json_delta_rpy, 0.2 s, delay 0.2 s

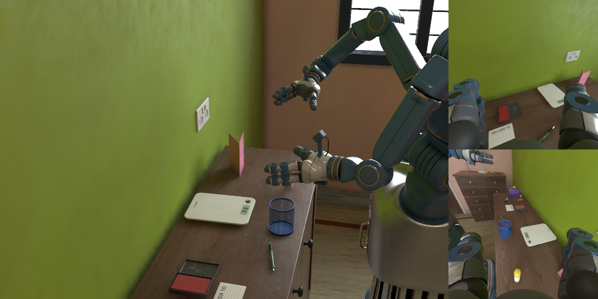R 459 -286 1126, 30 90 -31, 95 -31 2, 115, tips 0 -72 116, 15 70 117, -15 70 117. L 395 301 1191, 94 -32 -14, -32 -95 2, 115, tips 0 72 116, 15 -71 117, -15 -71 117. Camera 227 1443 1790, 25 -86 -44, -96 -26 -3

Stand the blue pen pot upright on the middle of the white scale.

{"right": {"position": {"x": -3.6, "y": 17.1, "z": -11.0}, "rotation": {"roll": -1.5, "pitch": 1.0, "yaw": -1.0}, "thumb": {"thumb_x": 0.0, "thumb_y": 4.0, "thumb_z": 2.0}, "index": {"index_x": 0.0, "index_y": -3.0, "index_z": 1.0}, "middle": {"middle_x": 0.0, "middle_y": -3.0, "middle_z": 1.0}}}
